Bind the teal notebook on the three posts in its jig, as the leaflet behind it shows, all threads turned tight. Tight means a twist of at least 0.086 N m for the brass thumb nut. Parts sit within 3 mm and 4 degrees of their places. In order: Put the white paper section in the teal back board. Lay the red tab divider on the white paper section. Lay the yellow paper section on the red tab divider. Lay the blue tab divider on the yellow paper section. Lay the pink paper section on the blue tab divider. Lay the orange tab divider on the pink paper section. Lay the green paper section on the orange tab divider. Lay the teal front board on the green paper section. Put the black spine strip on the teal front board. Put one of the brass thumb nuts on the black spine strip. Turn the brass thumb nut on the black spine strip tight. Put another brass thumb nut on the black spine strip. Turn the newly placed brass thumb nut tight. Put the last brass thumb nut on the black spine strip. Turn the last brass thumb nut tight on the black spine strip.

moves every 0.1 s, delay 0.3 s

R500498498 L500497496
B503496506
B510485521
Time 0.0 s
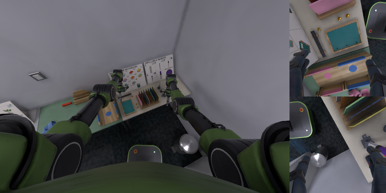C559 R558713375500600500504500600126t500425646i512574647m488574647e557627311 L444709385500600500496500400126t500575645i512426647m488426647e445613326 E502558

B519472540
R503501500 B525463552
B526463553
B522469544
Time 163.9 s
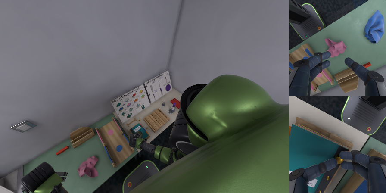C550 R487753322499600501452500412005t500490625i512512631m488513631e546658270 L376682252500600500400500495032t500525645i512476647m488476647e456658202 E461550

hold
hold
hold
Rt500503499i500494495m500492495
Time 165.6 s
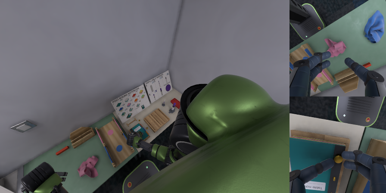C550 R487752322500600500450500413016t500485626i512517631m488519631e547658270 L377682252500600500400500495032t500525645i512476647m488476647e456658202 E461550

R500500499501442501500t500498501
R500500499501445501500
R500500500501451501500
R500501501502466501500
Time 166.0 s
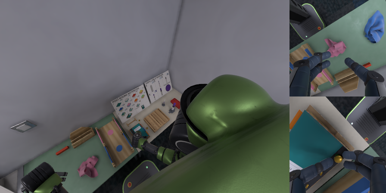C550 R486752321501600499511499401019t500482629i512518631m488518631e554656265 L376682252500600500400500495032t500525645i512476647m488476647e456658202 E461550

R500502501502481501500t500504500i500495499m500496500
R500503501i500494499m500495500
R501502500t500504500m500495500
Rt500504500i500495500m500495500
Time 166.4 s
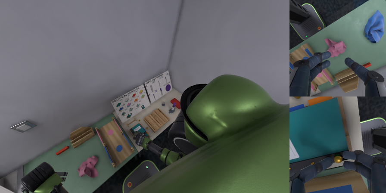C550 R486752322500600500552500415018t500482629i512518631m488517631e556655260 L376682252500600500400500495032t500525645i512476647m488476647e456658202 E461550

Rt500504500i500495500m500495500
Rt500502499i500499499m500498499
Rt500507495i500495496m500494496
Rt500513491i500491494m500490494
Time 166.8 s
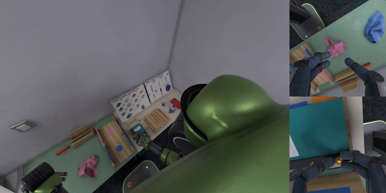C550 R486753322500600501554501416009t500486629i512512631m488513631e556655260 L376682252500600500400500495032t500525645i512476647m488476647e456658202 E461550

R500500500499502500500t500514490i500489493m500489493
R501500499499514500500t500513492i500488494m500488493
R501501499499529500500t500509496i500488493m500487492
R501501499500541500500i500487492
R501501500501547500500
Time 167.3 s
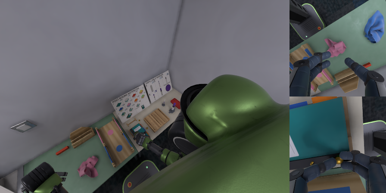C550 R486753322500600500553500415006t500490625i512513631m488513631e556656260 L376682252500600500400500495032t500525645i512476647m488476647e456658202 E461550

R501501500501548500500
R501501499501549500500
R501501499500549500500
R501501499500549500500
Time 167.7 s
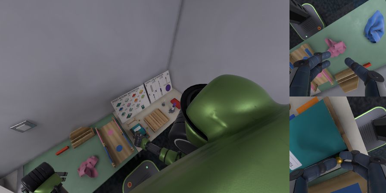C550 R486753322500600500515500401005t500490625i512512631m488513631e554657265 L376682252500600500400500495032t500525645i512476647m488476647e456658202 E461550

R501501499500549500500t500508497m500487491
R501501499500547500500
R501501499500535500500
hold
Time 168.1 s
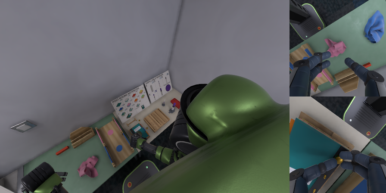C550 R487753322499600500464500407005t500490626i512512631m488513631e548658269 L376682252500600500400500495032t500525645i512476647m488476647e456658202 E461550

hold
R500501500t500507498i500487490m500486490
hold
hold
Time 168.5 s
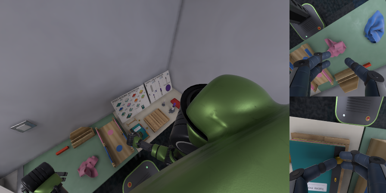C550 R487753322500600501434500425005t500490625i512511631m488513631e544658271 L376682252500600500400500495032t500525645i512476647m488476647e456658202 E461550

Rt500504499i500493495m500492495
Rt500501500i500500501m500499500
Rt500498500i500502500m500502500
Rt500497500i500503500m500503500
Rt500495501i500504500m500505500
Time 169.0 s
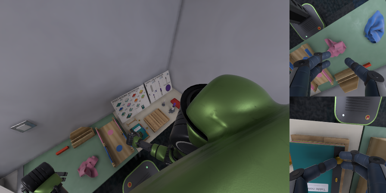C550 R487753322500600501433500426005t500490625i512511631m488513631e543658272 L376682252500600500400500495032t500525645i512476647m488476647e456658202 E461550

Ri500504500
Rt500496501
hold
R501498499500491500500t500501500
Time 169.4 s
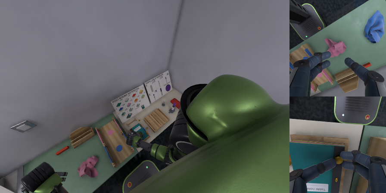C550 R487753322500600501433500426012t500487625i512515631m488517631e543658272 L376682252500600500400500495032t500525645i512476647m488476647e456658202 E461550

R500496499500473500500i500501500
R500495499500456500500t500501501i500502500
R501496499500446500500t500498502m500500499
R501497500501442500500t500496502
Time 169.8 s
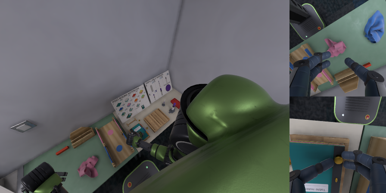C550 R487753322500600500436500423016t500485626i512517631m488518632e545658271 L377682252500600500400500495032t500525645i512476647m488476647e456658202 E461550

R501499500501441500500t500497502
R500500500501442501500t500498502
R500500499501445501500t500499501i500500499
R500500499501451501500
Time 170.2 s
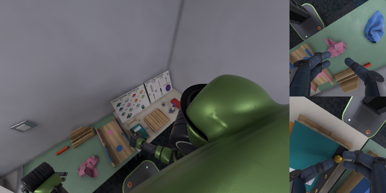C550 R487752322500600499487499401018t500483628i512518631m488518631e552657266 L376682252500600500400500495032t500525645i512476647m488476647e456658202 E461550

R500501500502466501500t500499500
R500502501502481501500t500504500i500496500m500496500
R500502501i500495500m500495500
Rt500505500m500495500
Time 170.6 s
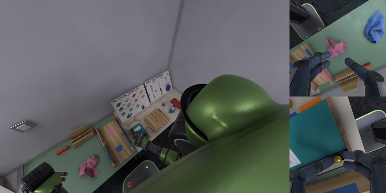C550 R487752321501600499544499410020t500482629i512518630m488518631e556656261 L376682252500600500400500495032t500525645i512476647m488476647e456658202 E461550

Rt500505500i500495500m500495500
Rt500499500i500495500m500495500
Rt500501500i500499500m500499500
Rt500506496i500496497m500496497
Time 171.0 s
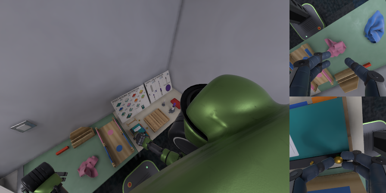C550 R486753322500600501554501416011t500486629i512514630m488513631e556655260 L376682252500600500400500495032t500525645i512476647m488476647e456658202 E461550

Rt500513492i500493495m500493495
R500501500499502500500t500516489i500489493m500489493
R501501499499514500500t500514491
R501501499499528500500t500510495i500488493m500488493
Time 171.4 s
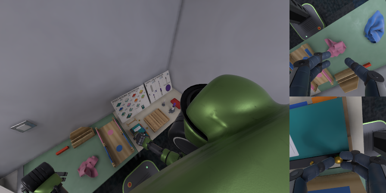C550 R486753322500600501554501416009t500487629i512513631m488512631e556655260 L376682252500600500400500495032t500525645i512476647m488476647e456658202 E461550

R502501499500541500500i500487492m500487492
R502501499500550500500
R502501499501554500500
R501501499501556500500
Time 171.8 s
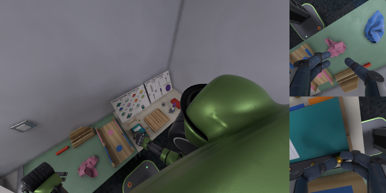C550 R486753322500600500540500408005t500490626i512513631m488512631e555656262 L376682252500600500400500495032t500525645i512476647m488476647e456658202 E461550

R501501499501556500500
R501501499500555500500
R501501499500544500500t500509496
R500502499500528500500t500509497m500485490
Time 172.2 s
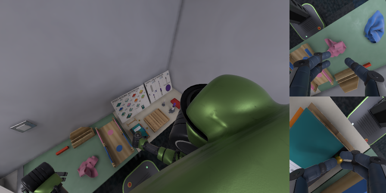C550 R487753322500600500485500401005t500490626i512513631m488512631e550657267 L376682252500600500400500495032t500525645i512476647m488476647e456658202 E461550

hold
hold
hold
hold
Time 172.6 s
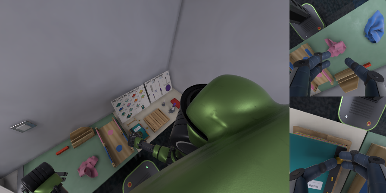C550 R487752322500600501444500417005t500490626i512511631m488514632e545658270 L376682252500600500400500495032t500525645i512476647m488476647e456658202 E461550

Rt500505499i500492495m500489494
Rt500501500i500498499m500497499
Rt500499500i500501500m500501500
Rt500497500i500503500m500503500
Rt500496501i500505500m500504500
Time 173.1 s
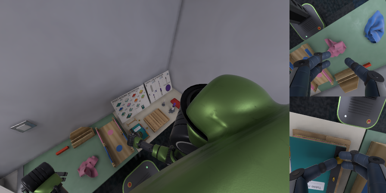C550 R487752322500600501443501418005t500490626i512511631m488514632e545658271 L376682252500600500400500495032t500525645i512476647m488476647e456658202 E461550

Rt500495501i500506500m500505500
Rt500495502i500504500
hold
R501499500500494500500t500497501
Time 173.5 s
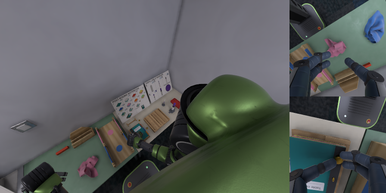C550 R487753322500600501442500418012t500487625i512515631m488517632e545658271 L376682252500600500400500495032t500525645i512476647m488476647e456658202 E461550

R501496500500474500500t500499500
R500495499500453500500t500501500i500502500
R500495499500437500500t500500502m500499500
R500497499501432500500t500498502m500499499
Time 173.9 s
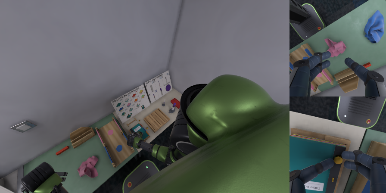C550 R487753322500600500448500415018t500483626i512517631m488519632e546658270 L377682252500600500400500495032t500525645i512476647m488476647e456658202 E461550

R501499499501437501500t500497502
R501500500501443501500
R500500500501453501500t500499501
R499501501502468501500
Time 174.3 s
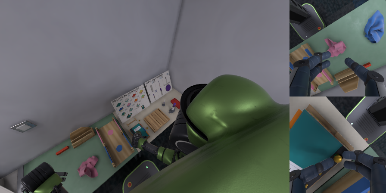C550 R486752321501600499513499401019t500482628i512518631m488519631e554656265 L376682252500600500400500495032t500525645i512476647m488476647e456658202 E461550

R500503501t500504501i500494500m500495500
hold
Rt500505500m500495500
Rt500505500i500494500m500495500
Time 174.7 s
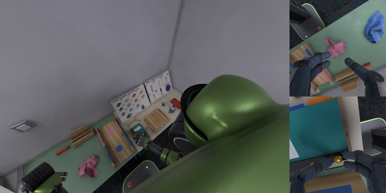C550 R486752321500600500552500415018t500482629i512517631m488518631e556656260 L376682252500600500400500495032t500525645i512476647m488476647e456658202 E461550

Rt500503500i500499499m500495500
Rt500501500i500498499m500499500
Rt500506496i500494496m500495497
Rt500512491i500490494m500491494
R501500499500504500500t500515490i500487493m500489493
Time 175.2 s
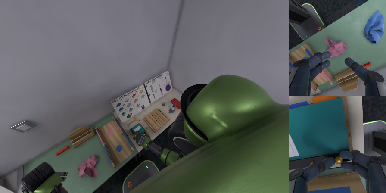C550 R486753322500600501554501416009t500486630i512513631m488512631e556655260 L376682252500600500400500495032t500525645i512476647m488476647e456658202 E461550

R501500499499517500500t500510494i500491495m500492495
R501501499499531500500t500506498i500490495
R501501499500543501500i500490494m500491494
R501501499500550501500i500490493m500489493
R500501499501554500500t500506498i500490493
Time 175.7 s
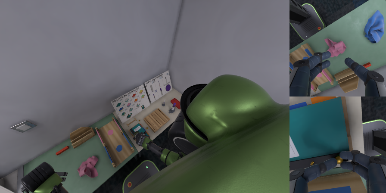C550 R486753322500600500547500412005t500490626i512512631m488512631e556656261 L376682252500600500400500495032t500525645i512476647m488476647e456658202 E461550

R500501499500554500500t500507498m500487492
R499501499501541500500m500486491
R499502499500525500500
Rt500508498m500484490
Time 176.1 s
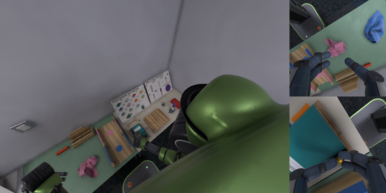C550 R487753322499600500497500400004t500490625i512509631m488514631e552657266 L376682252500600500400500495032t500525645i512476647m488476647e456658202 E461550

hold
R498502499500502500500t500509497i500494495m500483489
hold
hold
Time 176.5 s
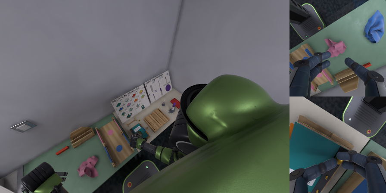C550 R487752322499600500470500405003t500490626i512507630m488515631e549657268 L376682252500600500400500495032t500525645i512476647m488476647e456658202 E461550

hold
Rt500505499i500497497m500489494
Rt500501500i500499500m500499500
Rt500499500i500502500m500501500
Rt500497500i500503500m500503500
Rt500496501i500505500m500505500
Rt500493502i500511501m500505500
Rt500490504i500514502m500502499
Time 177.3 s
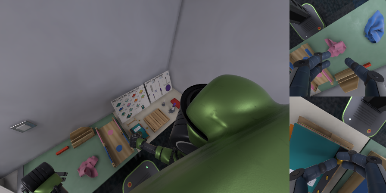C550 R487753322500600501469500405004t500490625i512506629m488515632e549658268 L376682252500600500400500495032t500525645i512476647m488476647e456658202 E461550

Rt500490504i500514502
Rt500496503i500506501
Rt500500502i500500501
R501497500t500498500i500501500m500503500
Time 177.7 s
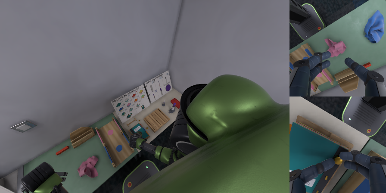C550 R487753321499600500468500405019t500482627i512517630m488519631e549658268 L376682252500600500400500495032t500525645i512476647m488476647e456658202 E461550

R501491500t500498500
R501484499500509500500
R501477499500528500500
R502470501500547500500
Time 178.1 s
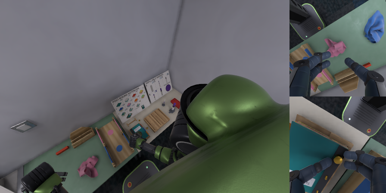C550 R487753322500600500468500405025t500478629i512521631m488520631e549658268 L376682252500600500400500495032t500525645i512476647m488476647e456658202 E461550

R504463505499559500500
R510466514499564500500
R518479527499566500500
R527495539499567499500
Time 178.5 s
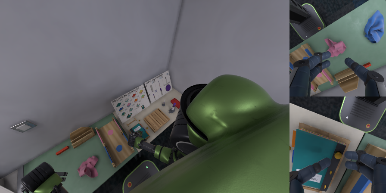C550 R487746322499600501441500419027t500477629i512522630m488522631e547658269 L376682252500600500400500495032t500525645i512476647m488476647e456658202 E461550

R532505547499567499500
R534510551499566499500
R535511551499566499500
R535513550500566499500
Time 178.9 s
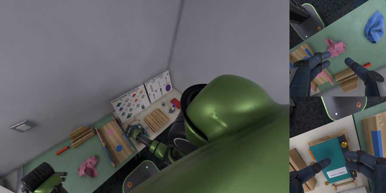C550 R492740330499600500403499477028t500477629i512522630m488522631e538659274 L377682252500600500400500495032t500525645i512476647m488476647e456658202 E461550

R533516547500566499500
R528520539500557499500
R519524525500538500500
R510522512500519500500
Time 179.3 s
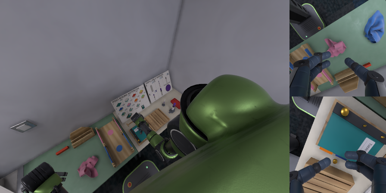C550 R503743346499600500412499547028t500477629i512522630m488522631e530658287 L377682251500600500400500495032t500525645i512476647m488476647e456658201 E461550

R504516504
R501509501
hold
hold
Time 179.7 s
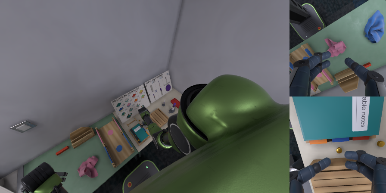C550 R509751353499600500439500579028t500477629i512522630m488522631e528656296 L377682251500600500400500495032t500525645i512476647m488476647e456658201 E461550

hold
hold
R500509500t500501500i500499500m500499500
R500519501500500499500t500504498i500498499m500497499
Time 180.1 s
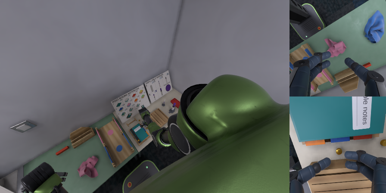C550 R509752354499600500439499579028t500477629i512522630m488522631e528655298 L377682251500600500400500495032t500525645i512476647m488476647e456658201 E461550

R500526501t500501500i500499500m500499500
R500526501
R500522500
R501517499
R501511499
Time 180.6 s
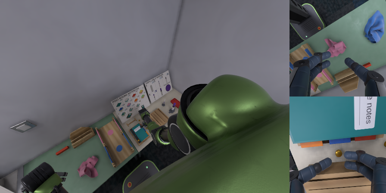C550 R509758355500600500439500579024t500479629i512521630m488520630e525653303 L377682251500600500400500495032t500525645i512476647m488476647e456658201 E461550

hold
hold
Rt500503501i500496500m500496500
Rt500504501i500495500m500495500
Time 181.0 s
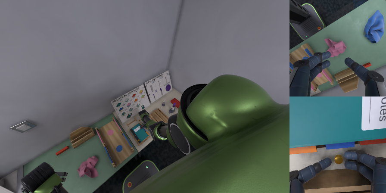C550 R509763355500600500439500579025t500479629i512521630m488521631e523652308 L377682251500600500400500495032t500525645i512476647m488476647e456658201 E461550

Rm500495500
Rt500504501i500495500m500495500
Rt500503501i500495500m500495500
Rt500503501i500495500m500495500
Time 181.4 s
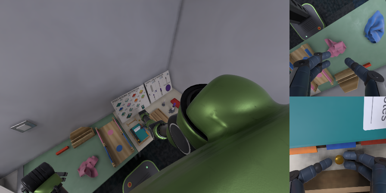C550 R509763355501600500439500579018t500482628i512517630m488517631e523652308 L377682252500600500400500495032t500525645i512476647m488476647e456658202 E461550

Rt500503501i500495500m500495500
Rt500499501i500499500m500499500
Rt500501500i500499499m500499499
Rt500502499i500498498m500498498
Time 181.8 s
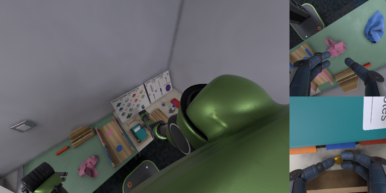C550 R509763355501600500439500579010t500485628i512512631m488512631e523652308 L377682252500600500400500495032t500525645i512476647m488476647e456658202 E461550

hold
hold
R500497499t500502500
R500492499
R500483499
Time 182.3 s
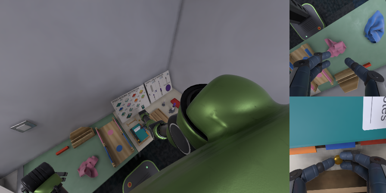C550 R509764355500600500439500579009t500485628i512512630m488511630e523652308 L377682252500600500400500495032t500525645i512476647m488476647e456658202 E461550

R500473499
R498462498
R495455496500497500500
R486456494500479500500
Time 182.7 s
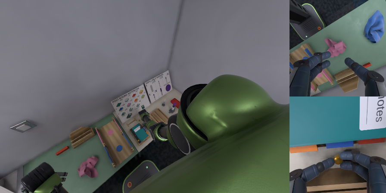C550 R509760354500600500439500579010t500485629i512512630m488511630e525653303 L377682251500600500400500495032t500525645i512476647m488476647e456658201 E461550

R477463492500459500500
R468474490500442500500
R464483488500434500500
R463489487500431500500
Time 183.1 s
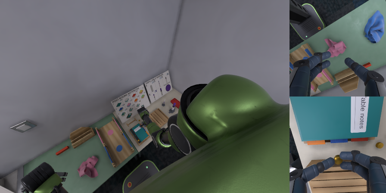C550 R505747354500600501427500568010t500485629i512512630m488511630e527656294 L377682251500600500400500495032t500525645i512476647m488476647e456658201 E461550

R462491487500431499500
R463491487500431499500
R462491487500431500500
R463492487500431500500
